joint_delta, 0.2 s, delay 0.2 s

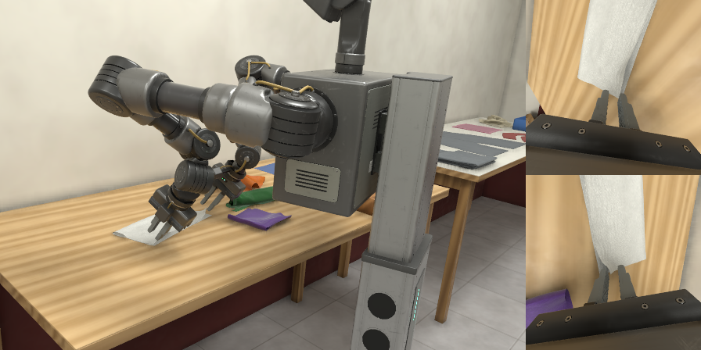R joints 97 9 -126 127 -64 -48 -71, 472 -102 839, 55 13 -83, 83 7 56, 18. L joints 98 8 -130 132 -72 -50 128, 462 150 838, 57 -4 -82, -82 -6 -56, 18. Torso joints 703. Base. Camera -280 1061 1346, 42 -86 -28, -89 -46 7

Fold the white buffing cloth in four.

R546485498569456528627516 L539478477565485506587514 B500500500
